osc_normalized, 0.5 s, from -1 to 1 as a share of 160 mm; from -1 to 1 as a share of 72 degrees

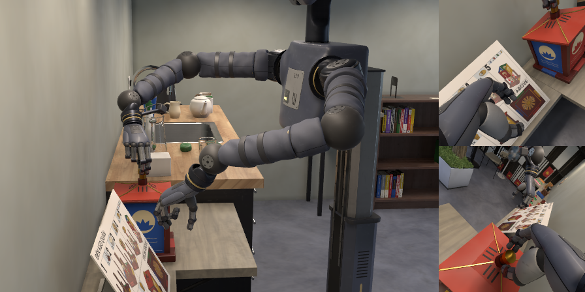R 571 -62 267, 0 7 -100, -8 99 7, 31, tips 15 24 124, 23 70 125, 7 70 125, -10 40 61, -21 40 55. L 520 250 204, -6 -12 -99, -87 50 0, 44, tips 15 -17 124, 23 -76 126, 6 -77 126, -10 -40 66, -22 -39 59. Base. Camera 771 1583 735, -25 -94 -23, -97 26 1

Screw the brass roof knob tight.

[0.007, 0.006, 0.002, -0.001, -0.001, 0.463, 0.83, 0.007, 0.089, -0.020, -0.002, -0.041, -0.008, -0.004, -0.044, -0.009, 0.000, 0.000, 0.002, -0.002, -0.003, -0.001, 0.000, 0.000, 0.000, 0.000, 0.000, 0.000, 0.09, 0.000, 0.000, 0.000, 0.000, 0.000, 0.000, 0.000, 0.000, 0.000, 0.000, 0.000, 0.000, 0.000, 0.000, 0.000, 0.000, 0.000, 0.000]
